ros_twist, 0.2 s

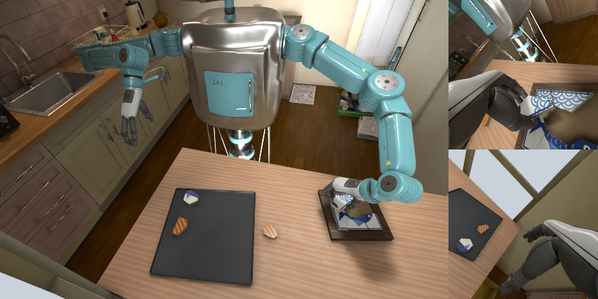R 422 -211 293, 0 0 -100, 100 0 0, 96, tips 15 -12 123, 21 106 124, 4 106 125. L 406 439 74, -2 2 -100, 49 87 1, 37, tips 15 -18 124, 21 -71 125, 4 -69 125. Base. Camera 884 254 765, -65 -26 -71, -28 95 -10

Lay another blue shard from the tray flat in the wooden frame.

right_twist: {linear: {x: 0.000, y: 0.000, z: 0.000}, angular: {x: 0.00, y: 0.00, z: 0.00}}
right_gripper: {position: 0.096}
right_thumb: {thumb_x: 0.000, thumb_y: 0.000, thumb_z: 0.000}
right_index: {index_x: 0.000, index_y: 0.000, index_z: 0.000}
right_middle: {middle_x: 0.000, middle_y: 0.000, middle_z: 0.000}
left_twist: {linear: {x: -0.027, y: 0.075, z: 0.003}, angular: {x: 0.06, y: -0.02, z: 0.76}}
left_gripper: {position: 0.022}
left_thumb: {thumb_x: 0.000, thumb_y: 0.000, thumb_z: 0.000}
left_index: {index_x: 0.000, index_y: 0.000, index_z: 0.000}
left_middle: {middle_x: 0.000, middle_y: 0.000, middle_z: 0.000}
cmd_vel: {linear: {x: 0.000, y: 0.000}, angular: {z: 0.00}}
